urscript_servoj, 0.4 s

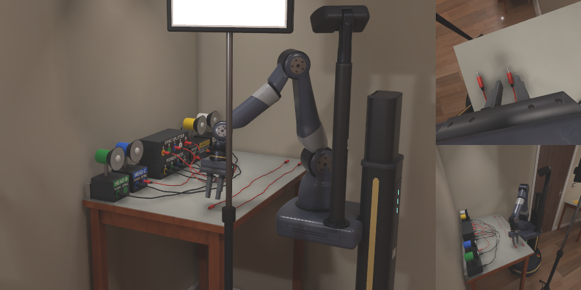R joints -39 22 105 20 43 -65, 338 294 847, 0 31 -95, 100 0 0, 28. Torso joints 382. Base. Camera -654 2156 1563, 45 -86 -25, -89 -46 0
servoj([-0.6810, 0.3789, 1.8400, 0.3552, 0.7490, -1.1259])
rq_move(191)
set_torso([0.382])
set_base([0.000, 0.000, 0.0000])

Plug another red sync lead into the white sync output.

servoj([-0.6802, 0.4107, 1.8482, 0.3745, 0.7055, -1.1396])
rq_move(212)
set_base([0.000, 0.000, -0.0002])
